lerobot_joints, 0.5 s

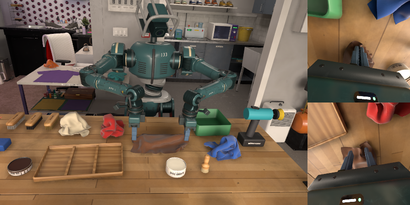R joints 84 21 -86 77 84 -90 -34, 532 -86 50, 0 -1 -100, -100 1 0, 34. L joints 84 33 -90 85 86 -87 -38, 517 160 33, -1 0 -100, 100 0 -1, 3. Torso joints 393. Base. Camera 1350 -55 604, -90 5 -43, 3 100 6
{"right_j1.pos": 84.0, "right_j2.pos": 20.9, "right_j3.pos": -86.2, "right_j4.pos": 76.7, "right_j5.pos": 83.8, "right_j6.pos": -90.5, "right_j7.pos": -34.1, "right_grip.pos": 31, "left_j1.pos": 84.5, "left_j2.pos": 33.5, "left_j3.pos": -90.3, "left_j4.pos": 85.2, "left_j5.pos": 86.1, "left_j6.pos": -86.7, "left_j7.pos": -38.2, "left_grip.pos": 3, "t1.pos": 392.8, "forward.pos": 0.0, "left.pos": 0.0, "turn_left.pos": 0.0}

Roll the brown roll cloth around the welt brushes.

{"right_j1.pos": 85.5, "right_j2.pos": 18.5, "right_j3.pos": -86.7, "right_j4.pos": 70.3, "right_j5.pos": 84.9, "right_j6.pos": -90.5, "right_j7.pos": -37.9, "right_grip.pos": 31, "left_j1.pos": 84.5, "left_j2.pos": 33.5, "left_j3.pos": -90.2, "left_j4.pos": 85.2, "left_j5.pos": 86.1, "left_j6.pos": -86.7, "left_j7.pos": -38.2, "left_grip.pos": 0, "t1.pos": 392.5, "forward.pos": 0.0, "left.pos": -0.2, "turn_left.pos": 0.0}
